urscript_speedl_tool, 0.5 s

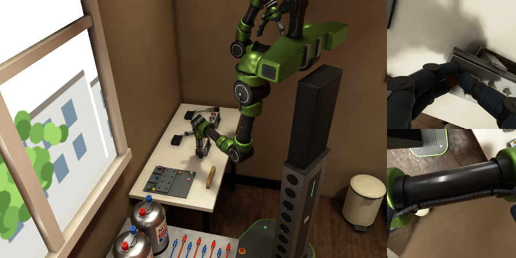R 372 635 1705, 0 100 0, -71 0 71, 126, tips 0 -75 146, 12 74 147, -12 74 147. L -31 1307 1651, 0 100 -4, -8 4 100, 3, tips 0 15 145, 12 -2 145, -12 -8 147. Base. Camera 2261, -3 58 82, 100 5 0

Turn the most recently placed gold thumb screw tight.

speedl(in_tool([-0.001, -0.001, 0.000, 0.00, 0.00, 0.00]), a=5) # right
rq_move(0) # right
set_thumb([0.000, 0.000, 0.000]) # right
set_index([0.000, 0.000, 0.000]) # right
set_middle([0.000, 0.000, 0.000]) # right
speedl(in_tool([0.002, 0.003, 0.000, 0.00, 0.05, 2.04]), a=5) # left
rq_move(255) # left
set_thumb([0.000, -0.005, -0.002]) # left
set_index([0.000, 0.004, -0.002]) # left
set_middle([0.000, 0.002, -0.001]) # left
set_base([0.000, 0.000, 0.000])
